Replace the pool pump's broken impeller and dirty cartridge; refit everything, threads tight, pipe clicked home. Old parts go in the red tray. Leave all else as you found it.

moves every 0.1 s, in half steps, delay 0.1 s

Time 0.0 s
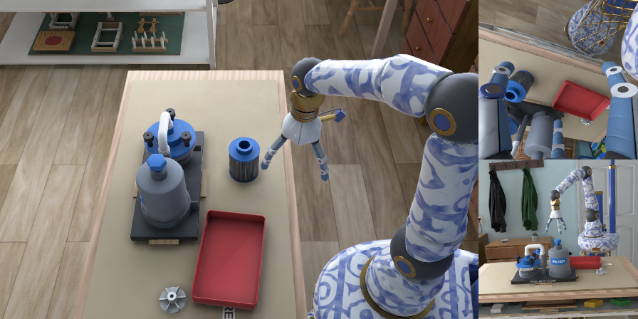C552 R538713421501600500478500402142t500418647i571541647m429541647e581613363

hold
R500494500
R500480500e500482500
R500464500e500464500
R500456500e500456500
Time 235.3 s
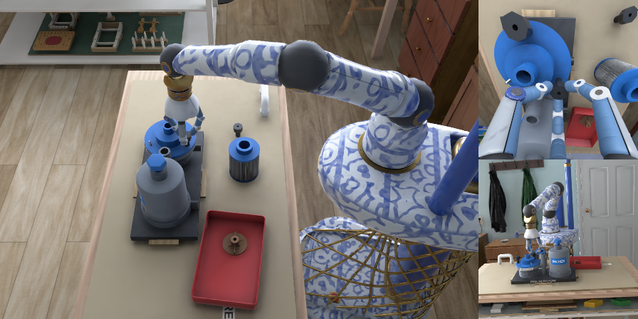C552 R467731456499600500588501452025t500480647i518510646m482509646e533639416

R502494499499494498500t500499499i502502499m498502499
R500494500500470500500t500497499i503502500m497502500
R500496500500440500500i501501500m498501500
R502498499500414500500e502488514
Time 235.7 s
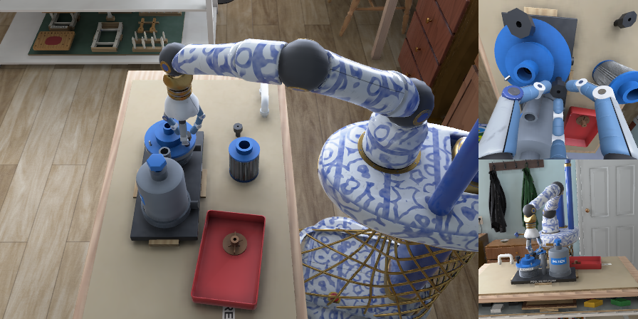C552 R467730455500600500595500467030t500478646i521512646m480511646e533638417

R501498502501396502500t500498501i501500501m499501501
R500500500501390502500
R500500500502386499500t500498501
R498498501502388499500
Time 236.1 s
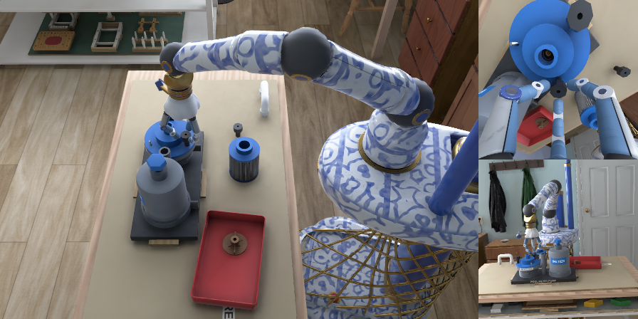C552 R467730455500600500594500534033t500476646i522512646m479512646e534635421

R500498500500388500500
R501498502501386502500
R501500502501388502500
R500500500500386500500
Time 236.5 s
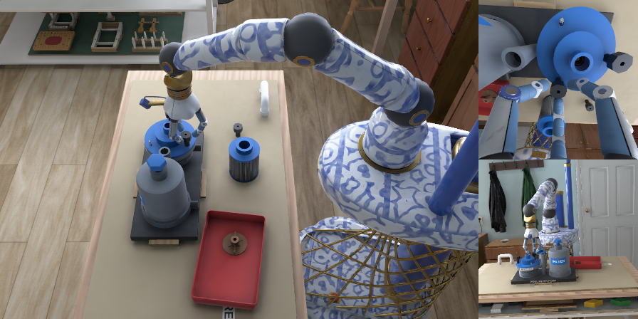C552 R467730455500600500535500594034t500475647i522512647m478513647e535631427

R500500500500388500500
R500498500500386500500
R500500500500386500500
R500500500500386500500
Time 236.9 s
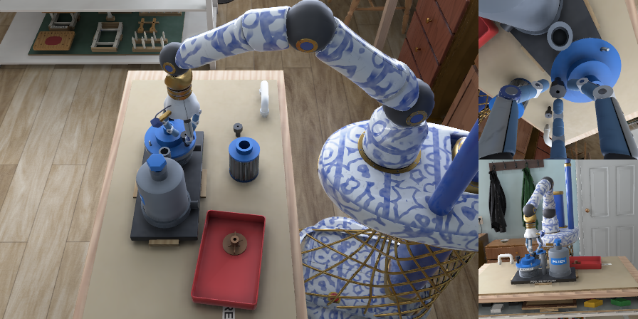C552 R467730455500600500451500587034t500475647i522512647m478513647e536629434

R500498500500390500500
R502498499500388500500
R500500500502388499500
R500500500502388499500e502500520
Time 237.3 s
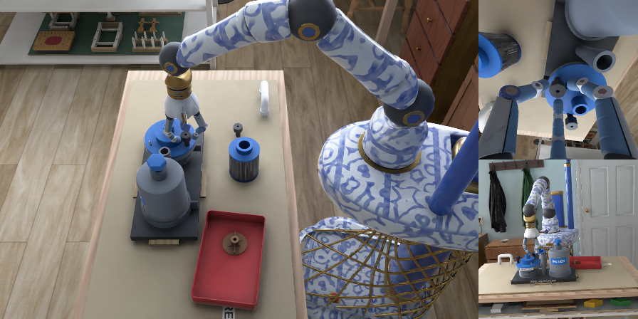C552 R467730455500600500402500519034t500475647i522512647m478513647e537628441

R500500500500388500500
R500500500500386500500
R501500502500388500500
R500500500500388500500
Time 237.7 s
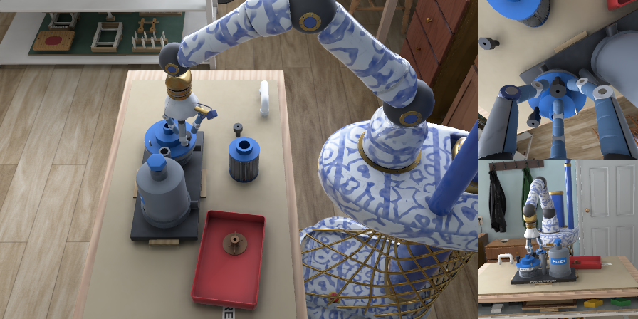C552 R467730455500600500422500438034t500475647i522512647m478513647e538628446

R500500500500388500500
R500500500500388500500
R502500499500388500500
R502500499500388500500
